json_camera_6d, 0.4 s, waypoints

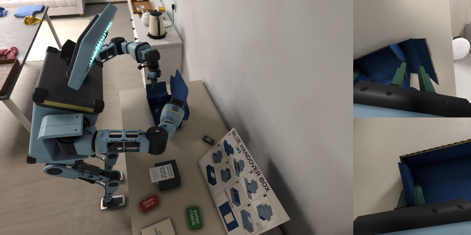R -75 73 1233, -34 70 63, -31 -72 62, 9. L -146 -217 1323, -2 69 72, 28 -69 67, 31. Base. Camera 997, 3 -66 -75
{"right": {"position": [-0.075, 0.073, 1.233], "rotation": [-0.888, -0.014, -0.460, -0.311, -0.718, 0.623], "gripper": 0.009}, "left": {"position": [-0.146, -0.217, 1.323], "rotation": [-0.960, -0.211, 0.182, 0.278, -0.688, 0.671], "gripper": 0.031}, "base": [0.000, 0.000, 0.000]}

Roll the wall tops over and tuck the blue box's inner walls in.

{"right": {"position": [-0.077, 0.079, 1.236], "rotation": [-0.874, -0.050, -0.483, -0.305, -0.718, 0.626], "gripper": 0.007}, "left": {"position": [-0.160, -0.244, 1.330], "rotation": [-0.974, 0.160, -0.158, -0.224, -0.641, 0.734], "gripper": 0.056}, "base": [0.000, 0.000, 0.000]}
